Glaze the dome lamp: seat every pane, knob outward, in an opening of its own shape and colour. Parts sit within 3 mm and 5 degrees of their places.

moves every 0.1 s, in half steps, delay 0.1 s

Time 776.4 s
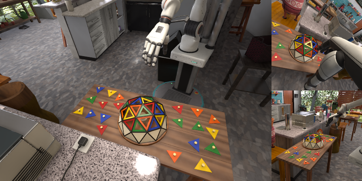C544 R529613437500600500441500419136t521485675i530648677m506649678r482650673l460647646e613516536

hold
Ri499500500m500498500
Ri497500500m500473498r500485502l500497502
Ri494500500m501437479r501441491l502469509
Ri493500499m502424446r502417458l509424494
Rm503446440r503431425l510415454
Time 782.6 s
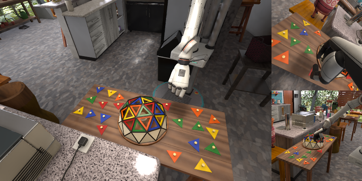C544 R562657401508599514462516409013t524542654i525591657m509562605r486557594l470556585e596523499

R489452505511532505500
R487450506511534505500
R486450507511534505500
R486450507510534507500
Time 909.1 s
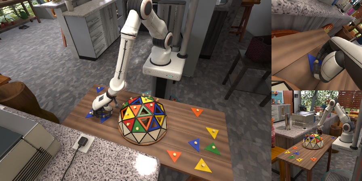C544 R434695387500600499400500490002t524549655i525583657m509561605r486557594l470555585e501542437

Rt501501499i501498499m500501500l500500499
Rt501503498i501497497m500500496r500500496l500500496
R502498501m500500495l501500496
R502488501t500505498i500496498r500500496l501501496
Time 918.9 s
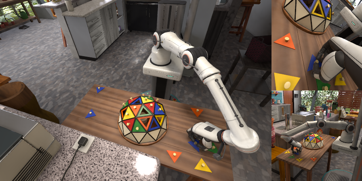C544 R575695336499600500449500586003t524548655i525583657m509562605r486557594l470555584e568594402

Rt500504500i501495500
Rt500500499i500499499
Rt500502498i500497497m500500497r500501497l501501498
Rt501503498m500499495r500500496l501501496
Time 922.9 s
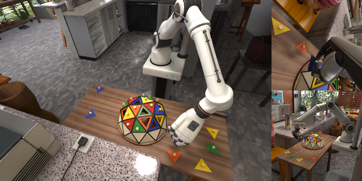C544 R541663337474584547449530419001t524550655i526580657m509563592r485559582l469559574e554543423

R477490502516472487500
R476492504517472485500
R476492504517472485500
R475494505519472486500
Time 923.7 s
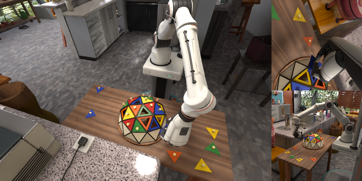C544 R531660339469575558495560420001t524550655i526580657m509563592r485559582l469559574e544544421

R476498508519476482500
R475498510521476483500
R473500511521476483500
R471504515521476483500
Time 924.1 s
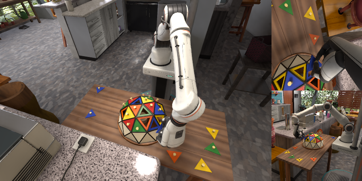C544 R525660340467571563518570431001t524550655i526580657m509563592r485559582l469559574e540549417

R467512524517480485500
R467518529515486488500
R480512520509492494500
hold
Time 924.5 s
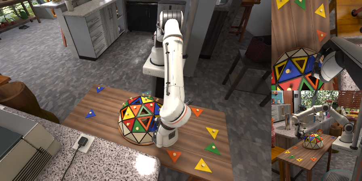C544 R519662345465566566535575443001t524550655i526580657m509563592r485559582l469559574e535554414

hold
hold
hold
R493506510497502498500
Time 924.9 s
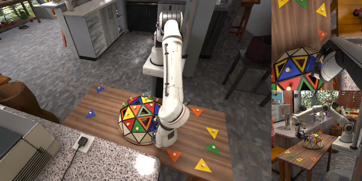C544 R519663345465566566535575444001t524550655i526580657m509563592r485559582l469559574e534554413

R489512517494502498500
R487512520494502498500
R492508516
R494508513
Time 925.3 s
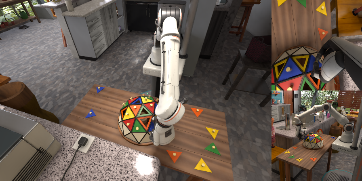C544 R517665348467568565535573441001t524550655i526580657m509563592r485559582l469559574e533552415

R495506508
R496504507
R497502508
R498500506
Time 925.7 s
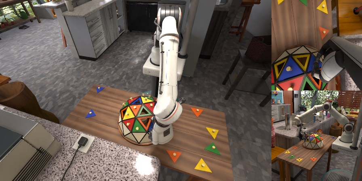C544 R516667349467569565535573441001t524550655i526580657m509563592r485559582l469559574e533551416

hold
R498500503
hold
Rt501503499i500497499
Rt500501500i500499500
Rt500499500i500501500
Rt500498500i500501500
Rt500498500i500502500
Rt500497500i500503500
Rt500494501i499508500m500500502r500499502l500499502
Rt500495500m500499507r500497504l501497504
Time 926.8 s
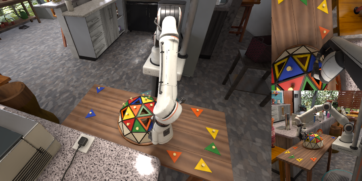C544 R516667350467569565535573441004t524547655i526583657m509563592r485559582l469559574e533551416

R499496502t500499500m500499510r501496505l500499503
Rm499500509r500499508l501497505
R500496500t500500499i499501499m499500506r500501505
R504490493t500498500i499502499r500501505l501498504
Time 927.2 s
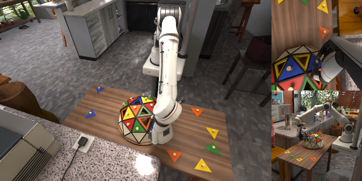C544 R516667350467569565535573441011t524544655i525589657m509562601r486556588l469556578e533551416

R513484484m500500502l501500503
R528476473498500499500i500501500r500500503
R545470465495498497500m500500501l500501502
R567476463489496491500
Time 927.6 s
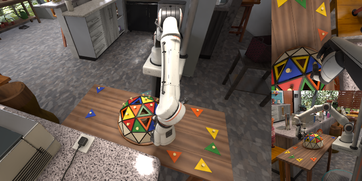C544 R519664346467569564535572441013t524542655i524591656m509562605r486557593l470555583e534552415

R584486467485492483500
R593498475481490478500
R596506482478488476500
R598514485473488475500
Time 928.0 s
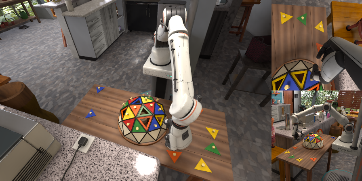C544 R537662337471578555546562436014t524542655i525592656m509562605r486557594l470555584e539551416

R596518489473488475500
R595522493473488475500
R595526493475488476500
R594530495474488478500
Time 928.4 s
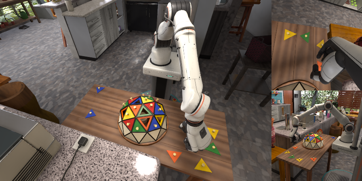C544 R559666333481591537561541432014t524542655i525592656m509562605r486557594l470555584e544546420

R590534497471486479500
R588538498473486480500
R585544498473486480500
R578552498476488482500
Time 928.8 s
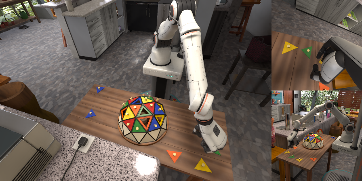C544 R580674330491598517573518434014t524542655i525592656m509562605r486557594l470555584e549545420

R567556501478490486500
R545556501485494490500
R525552502490498493500
R511532502
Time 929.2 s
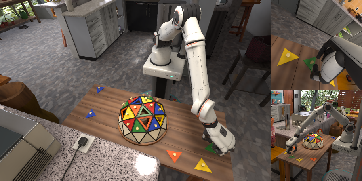C544 R595686328499600503579502439014t524542655i525592656m509562605r486557594l470555584e553551417

hold
hold
hold
R497508501
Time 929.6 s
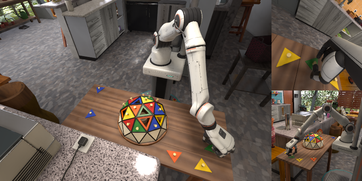C544 R597690328501600501579500439014t524542655i525592656m509562605r486557594l470555584e554553415

R497518501t500503500i500497500
R497520501t500505500i500495500
R499514502t500505500
Ri501495500
